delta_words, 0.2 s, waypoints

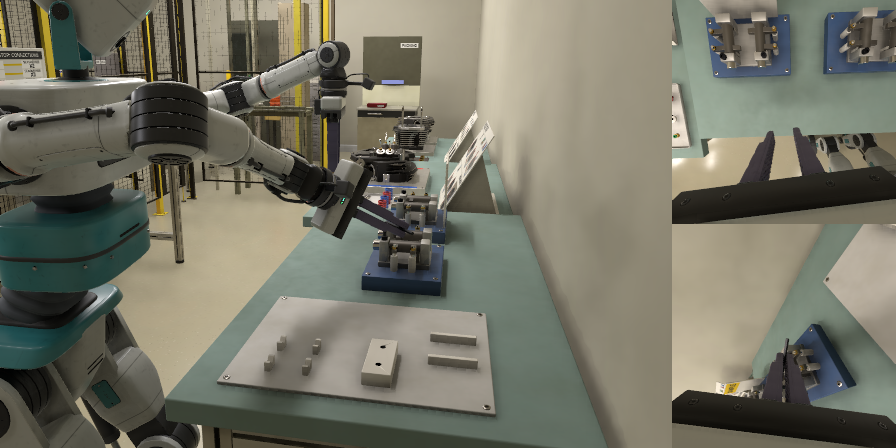R 119 309 1042, 77 49 41, -43 87 -24, 5. L -5 255 1396, 0 100 0, -9 0 -100, 34. Base. Camera 1282, 0 28 96, 100 0 0

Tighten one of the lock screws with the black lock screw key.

R left 8 down 1 near 4 cw 5 tipleft 1 close 5 L up 1 tipaway 0 B500500500
